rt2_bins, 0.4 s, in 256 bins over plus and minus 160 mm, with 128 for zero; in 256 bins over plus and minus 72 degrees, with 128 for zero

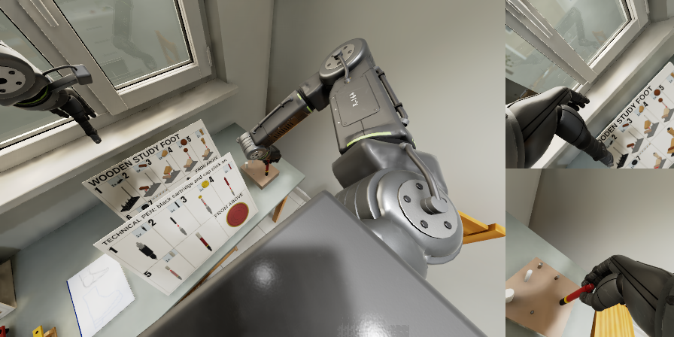R 416 -346 137, 1 0 -100, 4 -100 0, 5, tips 13 30 104, 20 49 106, 6 46 105, -8 35 47, -18 35 43. L 564 76 442, 0 0 -100, -100 0 0, 81, tips 13 10 103, 18 -89 104, 3 -90 105, -11 -90 102, -24 -88 86. Base. Head -36 55. Camera 113 -42 702, 46 -34 -82, -59 -81 0

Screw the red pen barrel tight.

0 128 128 128 128 128 128 255 128 127 129 128 127 127 127 128 129 128 129 127 128 128 128 128 128 128 128 128 128 0 128 128 128 128 128 128 128 128 128 128 128 128 128 128 128 128 128 128 128 128
